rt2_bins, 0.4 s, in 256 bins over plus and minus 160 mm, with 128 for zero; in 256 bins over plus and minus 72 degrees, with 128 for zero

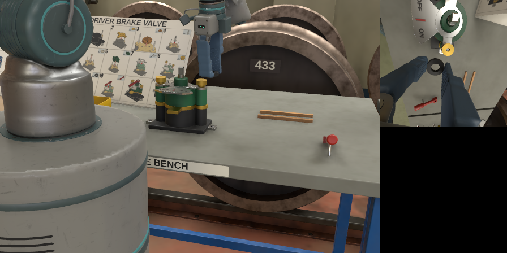R 428 -295 1022, 11 -7 -99, 89 -44 13, 36. Camera -670 -273 1251, 94 3 -33, 4 -100 1

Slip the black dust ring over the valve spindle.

0 158 177 156 128 128 146 171
